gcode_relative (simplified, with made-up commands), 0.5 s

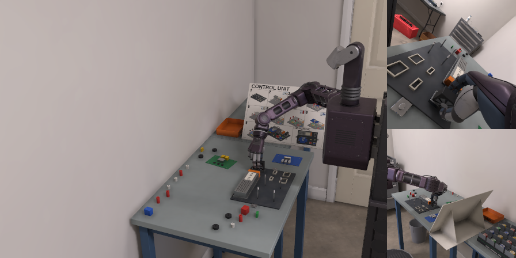R 423 -151 44, -1 3 -100, 1 100 3, 36, tips 13 15 104, 20 64 105, 5 63 106, -8 34 55, -18 33 50. Base. Camera -75 1490 992, 41 -82 -41, -90 -42 -5

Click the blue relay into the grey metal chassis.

G91 G1 X49.2 Y-21.2 Z58.4 A-1.0 B-0.6 C-12.8 S35.8
